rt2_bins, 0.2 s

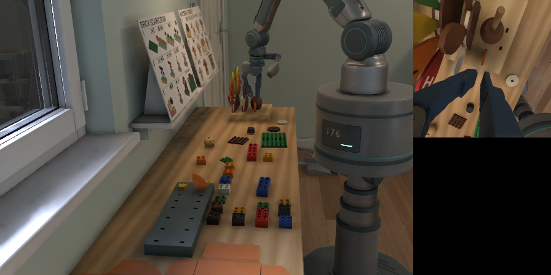R -1 -521 118, -1 -6 -100, -58 81 -4, 12. Base. Camera 1433 775 569, -63 -71 -31, -74 67 -4

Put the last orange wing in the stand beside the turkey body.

0 155 146 137 128 128 128 221 128 128 128
